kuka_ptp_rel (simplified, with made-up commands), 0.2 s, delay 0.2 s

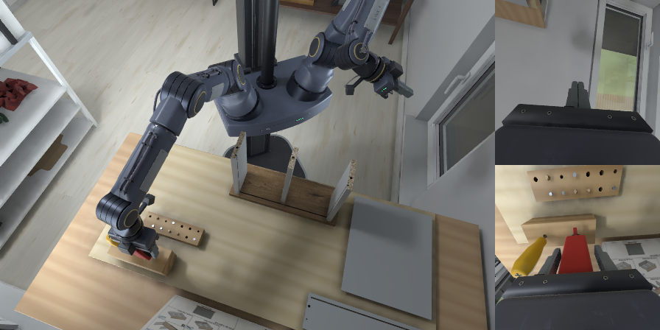R joints 22 45 -35 51 11 67 -10, 514 -608 164, 11 -9 -99, 61 79 0, 65. L joints -14 9 23 120 -78 93 -58, 402 260 354, 44 75 -49, -87 48 -4, 0. Torso joints 560. Base. Camera 817 -393 988, -48 17 -86, 35 94 -2

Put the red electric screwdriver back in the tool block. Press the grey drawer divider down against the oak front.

R: GRIP(64.8)
L: GRIP(5.0)
